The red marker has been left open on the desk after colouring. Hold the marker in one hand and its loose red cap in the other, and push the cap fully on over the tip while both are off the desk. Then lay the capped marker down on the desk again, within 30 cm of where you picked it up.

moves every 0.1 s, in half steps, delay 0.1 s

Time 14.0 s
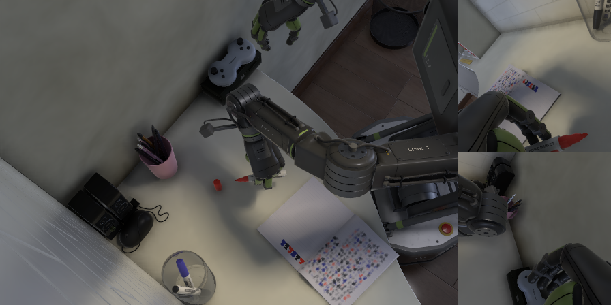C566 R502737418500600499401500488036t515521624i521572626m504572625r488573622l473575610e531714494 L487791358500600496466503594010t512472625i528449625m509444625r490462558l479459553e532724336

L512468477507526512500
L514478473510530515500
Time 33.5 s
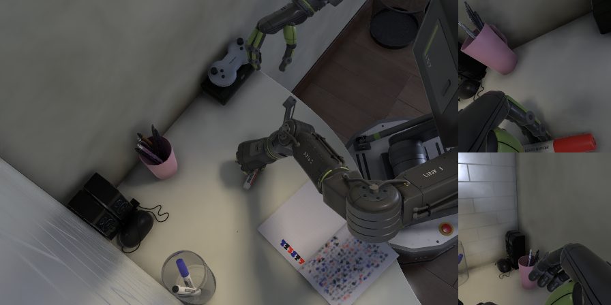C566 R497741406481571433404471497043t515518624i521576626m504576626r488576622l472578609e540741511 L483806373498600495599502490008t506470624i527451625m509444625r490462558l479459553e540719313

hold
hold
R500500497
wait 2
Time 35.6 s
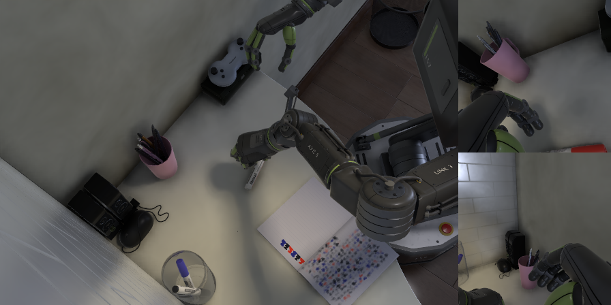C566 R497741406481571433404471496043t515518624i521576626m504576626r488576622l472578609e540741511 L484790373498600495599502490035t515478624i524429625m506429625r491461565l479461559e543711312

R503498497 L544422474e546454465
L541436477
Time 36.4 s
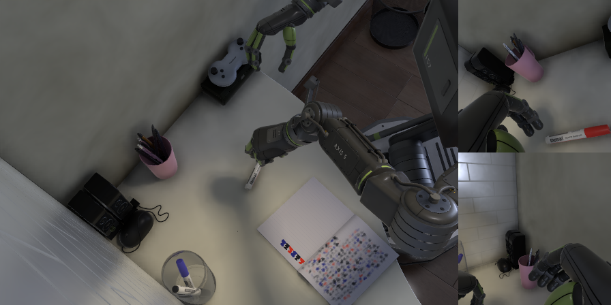C566 R497741406481571433404471497043t515518624i521576626m504576626r488576622l472578609e539741511 L493774367498600495599501490035t515478624i524429625m506429625r491460566l479461559e555700303

hold
hold
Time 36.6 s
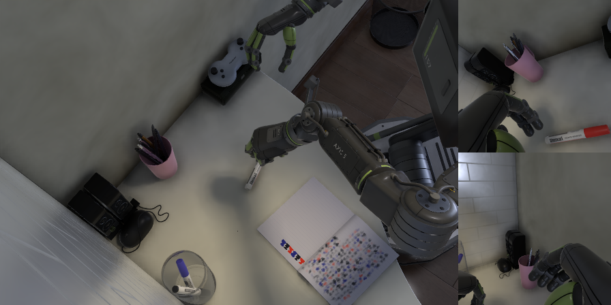C566 R497741406481571433404471497043t515518624i521576626m504576626r488576622l472578609e539741511 L493774367498600495599501490035t515478624i524429625m506429625r491460566l479461559e555700303

hold
hold
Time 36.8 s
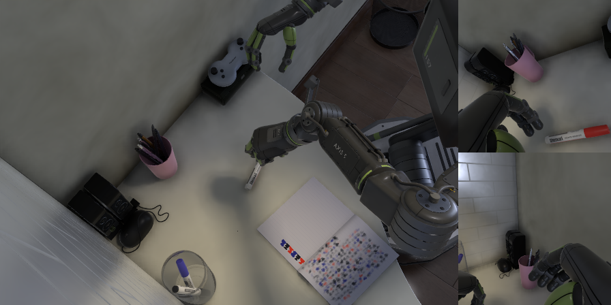C566 R497741406481571433404471496043t515518624i521576626m504576626r488576622l472578609e539741511 L493774367498600495599501490035t515478624i524429625m506429625r491460566l479461559e555700303

hold
hold
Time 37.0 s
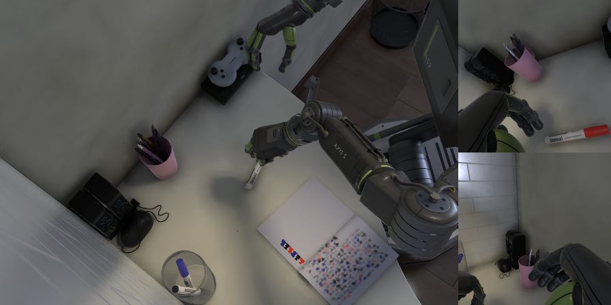C566 R497741406481571433404471496043t515518624i521576626m504576626r488576622l472578609e539741511 L493774367498600495599501490035t515478624i524429625m506429625r491460566l479461559e555700303

hold
hold
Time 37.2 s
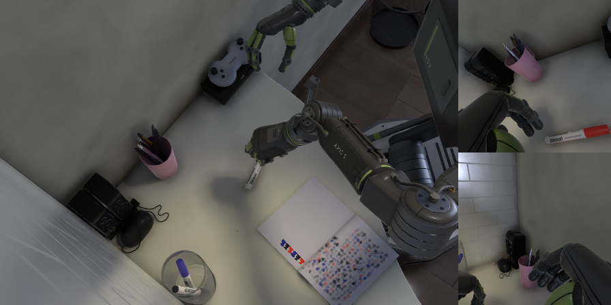C566 R497741406481571433404471496043t515518624i521576626m504576626r488576622l472578609e539741511 L493774367498600495599501490035t515478624i524429625m506429625r491460566l479461559e555700303

done
